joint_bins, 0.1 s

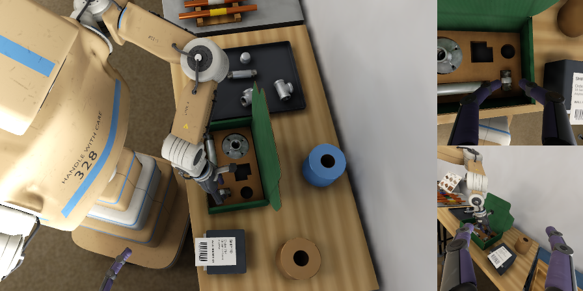R joints -31 47 53 141 -48 29 145, 306 -266 348, 56 82 -7, 80 -52 29, 126, tips 0 -74 146, 0 74 147. L joints 97 -10 -114 92 -70 -16 -52, 400 23 88, 37 0 -93, 40 -91 16, 30, tips 0 24 146, 0 -23 147. Torso joints 527. Base. Camera 446 -231 1181, -8 33 -94, 97 26 1

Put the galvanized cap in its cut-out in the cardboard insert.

128 128 129 128 128 128 129 255 128 128 128 128 128 128 135 134 129 142 127 130 135 116 128 130 128 128 126 128 127 128 128 128
